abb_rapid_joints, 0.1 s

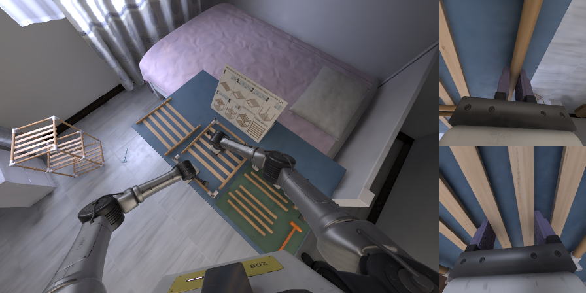R joints 42 6 -75 49 45 -67 9, 522 -61 14, 3 -3 -100, 61 -79 4, 70. L joints 36 28 -84 88 42 -70 -75, 384 118 26, 0 0 -100, -62 78 0, 14. Torso joints 532. Base. Camera 215 -10 876, 36 -6 -93, -17 -98 0
T_ROB_R: MoveAbsJ [42.3,6.3,-74.6,49.2,44.5,-66.5,8.8], vmax, fine, tool0;
T_ROB_R: g_MoveTo 70.3;
T_ROB_L: MoveAbsJ [35.9,28.0,-83.9,87.8,41.6,-70.0,-75.4], vmax, fine, tool0;
T_ROB_L: g_MoveTo 14.3;
Set_torso [532.4];
Set_base [0.0,0.0,0.0];

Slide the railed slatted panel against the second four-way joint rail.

T_ROB_R: MoveAbsJ [42.8,7.7,-76.1,55.0,40.9,-69.9,14.1], vmax, fine, tool0;
T_ROB_R: g_MoveTo 60.6;
T_ROB_L: MoveAbsJ [36.0,28.0,-83.9,88.0,41.6,-70.1,-75.3], vmax, fine, tool0;
T_ROB_L: g_MoveTo 0.0;
Set_torso [531.4];
Set_base [0.1,-0.1,0.0];
